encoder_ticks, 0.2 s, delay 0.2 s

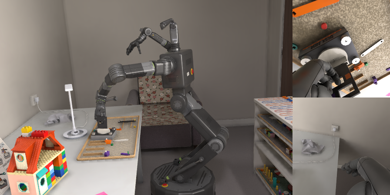R joints 106 61 -64 102 -81 82 -133, 462 -226 478, -5 41 -91, 99 12 0, 96, tips 15 -12 123, 21 106 124, 4 106 125, -13 107 122, -28 104 102. L joints 97 52 -130 88 70 -99 -22, 356 522 133, -45 89 -4, -6 1 100, 17, tips 17 -24 107, 17 -68 109, 6 -45 63, -10 -43 56, -22 -42 51. Torso joints 284. Base. Camera -648 1992 696, 41 -88 -24, -91 -40 -7
3259,2745,1315,3211,1123,2983,537,96,15,-12,123,21,106,124,4,106,125,-13,107,122,-28,104,102,3148,2645,570,3052,2843,923,1799,17,17,-24,107,17,-68,109,6,-45,63,-10,-43,56,-22,-42,51,284,0,0,2048

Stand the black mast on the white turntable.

3259,2745,1315,3211,1123,2983,537,96,15,-12,123,21,106,124,4,106,125,-13,107,122,-28,104,102,3141,2640,573,3030,2860,923,1763,2,17,-33,103,19,-57,104,6,-45,63,-10,-43,56,-22,-42,51,284,0,0,2048
